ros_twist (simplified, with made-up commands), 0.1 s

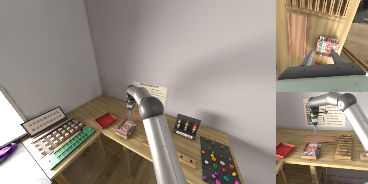R 665 111 204, 1 0 -100, -94 33 -1, 60. Base. Camera 23 138 736, 88 -11 -46, -12 -99 0

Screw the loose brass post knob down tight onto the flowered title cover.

twist: {linear: {x: -0.002, y: -0.001, z: 0.008}, angular: {x: 0.01, y: -0.03, z: 0.02}}
gripper: {position: 0.060}
cmd_vel: {linear: {x: 0.000, y: 0.000}, angular: {z: 0.00}}
